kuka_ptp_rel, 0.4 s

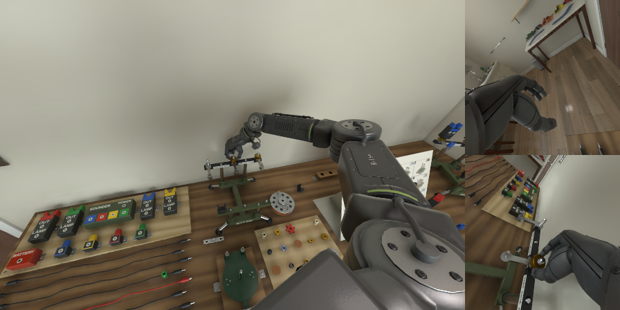R joints 77 57 -92 74 114 -47 -48, 582 -314 1024, -1 -1 -100, 62 79 -2, 12, tips 12 21 104, 13 56 105, 5 37 60, -8 34 53, -18 33 48. L joints 108 71 -126 61 66 -74 91, 469 685 1109, -1 0 -100, 8 -100 0, 44, tips 12 -11 105, 20 -67 105, 6 -68 105, -8 -34 55, -18 -33 50. Torso joints 865. Base. Head -30 43. Camera 126 -41 1540, 63 -37 -68, -51 -86 0

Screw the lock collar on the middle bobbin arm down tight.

R: PTP_REL {A1 4.17, A2 1.20, A3 -6.68, A4 14.27, A5 -48.11, A6 -1.92, A7 78.30}
R: GRIP(0.0)
R: SET_index({index_x 0.0, index_y -1.4, index_z -0.7})
R: SET_middle({middle_x 0.0, middle_y 0.1, middle_z -3.3})
R: SET_ring({ring_x 0.0, ring_y 0.0, ring_z -1.3})
R: SET_little({little_x 0.4, little_y 0.3, little_z -2.5})
L: PTP_REL {A1 -0.15, A2 -0.15, A3 0.01, A4 -0.24, A5 0.13, A6 0.09, A7 -0.07}
L: GRIP(44.4)
